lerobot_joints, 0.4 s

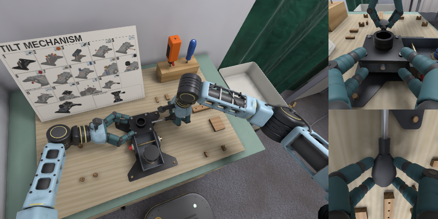R joints 64 14 -68 80 57 -99 57, 516 -41 54, 7 -4 -100, 100 1 7, 26, tips 19 -20 130, 19 22 131, -19 22 131, -19 -21 131. L joints 45 46 -56 65 140 -74 -10, 520 165 65, 0 -96 -28, -100 0 0, 50, tips 19 33 131, 19 -33 131, -19 -33 131, -19 33 131. Torso joints 640. Base. Camera 253 182 692, 42 -25 -87, -33 -94 11
{"right_j1.pos": 63.9, "right_j2.pos": 14.4, "right_j3.pos": -67.7, "right_j4.pos": 80.4, "right_j5.pos": 57.4, "right_j6.pos": -98.9, "right_j7.pos": 57.3, "right_grip.pos": 23, "right_thumb_x.pos": 19.0, "right_thumb_y.pos": -19.9, "right_thumb_z.pos": 130.3, "right_index_x.pos": 18.6, "right_index_y.pos": 22.0, "right_index_z.pos": 130.8, "right_middle_x.pos": -18.6, "right_middle_y.pos": 22.0, "right_middle_z.pos": 130.8, "right_ring_x.pos": -18.6, "right_ring_y.pos": -21.2, "right_ring_z.pos": 130.5, "left_j1.pos": 44.5, "left_j2.pos": 45.9, "left_j3.pos": -55.6, "left_j4.pos": 64.9, "left_j5.pos": 140.0, "left_j6.pos": -74.2, "left_j7.pos": -10.2, "left_grip.pos": 44, "left_thumb_x.pos": 18.8, "left_thumb_y.pos": 33.2, "left_thumb_z.pos": 131.2, "left_index_x.pos": 18.6, "left_index_y.pos": -32.7, "left_index_z.pos": 130.7, "left_middle_x.pos": -18.6, "left_middle_y.pos": -32.6, "left_middle_z.pos": 130.8, "left_ring_x.pos": -18.6, "left_ring_y.pos": 33.1, "left_ring_z.pos": 130.7, "t1.pos": 640.1, "forward.pos": 0.0, "left.pos": 0.0, "turn_left.pos": 0.0}

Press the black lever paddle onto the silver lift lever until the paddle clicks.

{"right_j1.pos": 63.9, "right_j2.pos": 14.3, "right_j3.pos": -67.7, "right_j4.pos": 80.3, "right_j5.pos": 57.4, "right_j6.pos": -98.9, "right_j7.pos": 57.4, "right_grip.pos": 27, "right_thumb_x.pos": 19.0, "right_thumb_y.pos": -23.5, "right_thumb_z.pos": 130.3, "right_index_x.pos": 18.6, "right_index_y.pos": 25.3, "right_index_z.pos": 130.8, "right_middle_x.pos": -18.6, "right_middle_y.pos": 25.3, "right_middle_z.pos": 130.8, "right_ring_x.pos": -18.6, "right_ring_y.pos": -24.8, "right_ring_z.pos": 130.6, "left_j1.pos": 44.5, "left_j2.pos": 45.9, "left_j3.pos": -55.6, "left_j4.pos": 64.9, "left_j5.pos": 140.0, "left_j6.pos": -74.2, "left_j7.pos": -10.2, "left_grip.pos": 45, "left_thumb_x.pos": 18.8, "left_thumb_y.pos": 33.3, "left_thumb_z.pos": 131.7, "left_index_x.pos": 18.6, "left_index_y.pos": -32.9, "left_index_z.pos": 130.7, "left_middle_x.pos": -18.6, "left_middle_y.pos": -33.4, "left_middle_z.pos": 130.7, "left_ring_x.pos": -18.6, "left_ring_y.pos": 33.1, "left_ring_z.pos": 130.5, "t1.pos": 640.1, "forward.pos": -0.1, "left.pos": -0.1, "turn_left.pos": 0.0}
